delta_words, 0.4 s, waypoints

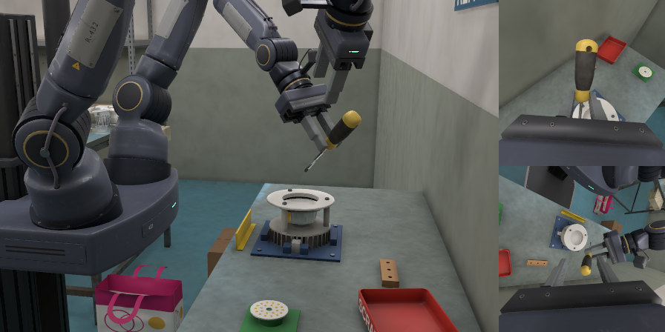R 127 82 898, -13 82 55, -19 -57 80, 56. L 154 208 1026, 43 73 -52, -82 9 -56, 26. Base. Camera 415, 0 24 97, 100 0 0

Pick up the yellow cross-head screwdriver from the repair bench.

R right 1 L left 41 up 16 near 45 tipnear 12 cw 19 close 26 B500500500
